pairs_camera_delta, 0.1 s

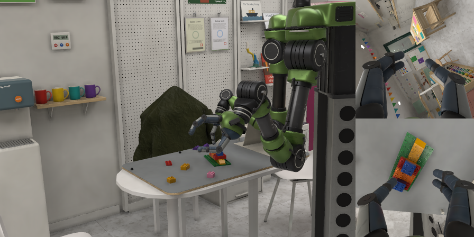R 226 116 2207, 2 97 25, 69 -19 70, 74, tips 0 -46 145, 12 45 146, -12 45 147. L 61 63 1217, -91 38 -19, 41 88 -22, 43, tips 0 30 145, 12 -29 146, -12 -29 146. Base. Camera 1422, -4 -98 -20

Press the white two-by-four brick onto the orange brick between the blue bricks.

R: position x=+5 y=-16 z=+41 rotation rx=+10.2 ry=-16.0 rz=+6.9 grip=+1 thumb thumb_x=+0 thumb_y=+0 thumb_z=+0 index index_x=+0 index_y=+0 index_z=+0 middle middle_x=+0 middle_y=+0 middle_z=+0 | L: position x=+1 y=+0 z=+0 grip=+1 thumb thumb_x=+0 thumb_y=+0 thumb_z=+0 index index_x=+0 index_y=+0 index_z=+0 middle middle_x=+0 middle_y=+0 middle_z=+0
